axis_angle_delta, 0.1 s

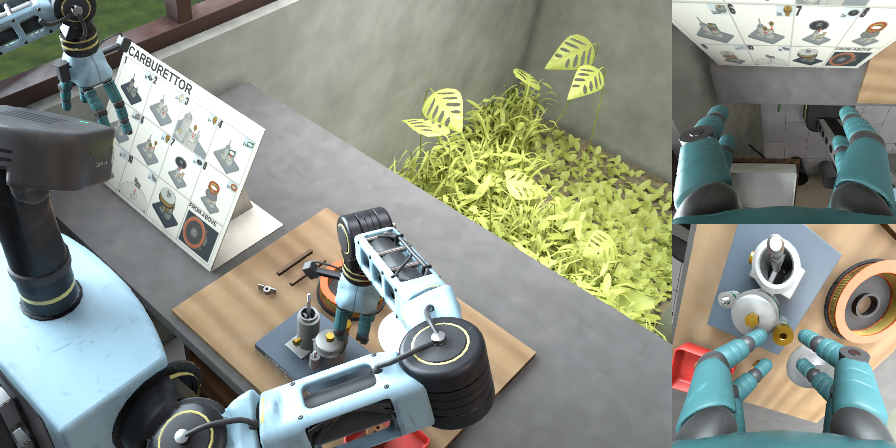R 461 -124 104, 4 4 -100, 87 49 6, 31, tips 20 -25 131, 19 22 131, -19 22 131, -19 -22 131. L 371 431 274, 0 0 -100, 0 -100 0, 112, tips 19 66 131, 19 -66 131, -19 -66 131, -19 66 131. Base. Camera -143 -593 1054, 55 48 -69, 69 -73 4

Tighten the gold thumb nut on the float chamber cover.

right position: 0.7 0.9 -0.1; rotation: -0.01 -0.01 1.00 37.5; gripper: 3.4; thumb: 0.0 -0.2 0.0; index: 0.0 0.0 0.0; middle: 0.0 0.0 0.0; ring: 0.0 0.0 0.0
left position: 0.0 0.0 0.0
base: 0.0 0.0 0.0
